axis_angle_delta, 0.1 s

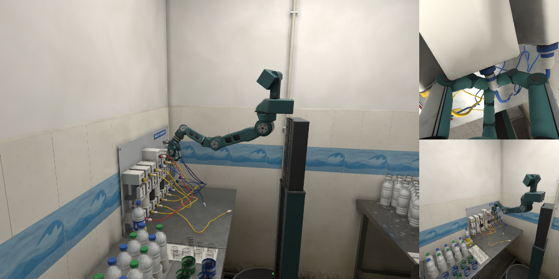R 686 -189 319, 9 -14 -99, -82 -57 1, 9, tips 0 -9 135, 17 10 139, -8 5 135. Base. Camera 313 1631 849, 6 -98 -20, -100 -6 1

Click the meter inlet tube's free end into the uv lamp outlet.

position: 1.8 -0.3 0.2; rotation: -0.37 -0.90 0.24 0.8; gripper: 0.0; thumb: 0.0 1.3 -1.2; index: -3.0 -1.7 -2.6; middle: 2.0 -1.1 -1.9
base: 0.0 0.0 0.0
